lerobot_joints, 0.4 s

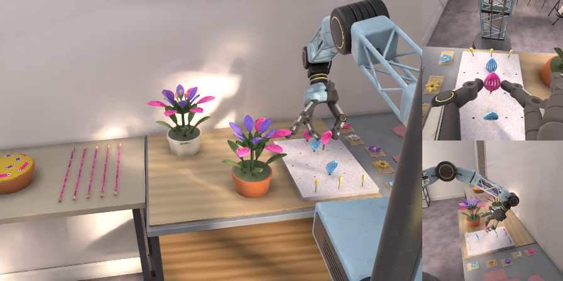R joints -5 72 -12 53 10 99 -98, 765 -2 144, -68 1 -74, -2 100 4, 35, tips 0 -31 176, 30 118 162, 0 27 178, -30 121 160. Torso joints 597. Camera -433 467 864, 86 -6 -51, -9 -100 -3
{"j1.pos": -4.9, "j2.pos": 72.2, "j3.pos": -12.3, "j4.pos": 52.8, "j5.pos": 10.2, "j6.pos": 98.6, "j7.pos": -98.0, "grip.pos": 23, "thumb_x.pos": 0.0, "thumb_y.pos": -31.4, "thumb_z.pos": 175.6, "index_x.pos": 30.3, "index_y.pos": 117.8, "index_z.pos": 162.4, "middle_x.pos": 0.0, "middle_y.pos": 27.3, "middle_z.pos": 178.2, "ring_x.pos": -30.3, "ring_y.pos": 121.0, "ring_z.pos": 160.4, "t1.pos": 597.2}

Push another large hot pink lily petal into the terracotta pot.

{"j1.pos": -4.9, "j2.pos": 72.0, "j3.pos": -12.2, "j4.pos": 52.6, "j5.pos": 10.0, "j6.pos": 99.3, "j7.pos": -97.9, "grip.pos": 22, "thumb_x.pos": 0.0, "thumb_y.pos": -30.7, "thumb_z.pos": 175.7, "index_x.pos": 30.3, "index_y.pos": 118.4, "index_z.pos": 161.7, "middle_x.pos": 0.0, "middle_y.pos": 25.7, "middle_z.pos": 177.4, "ring_x.pos": -30.3, "ring_y.pos": 121.2, "ring_z.pos": 160.3, "t1.pos": 597.2}
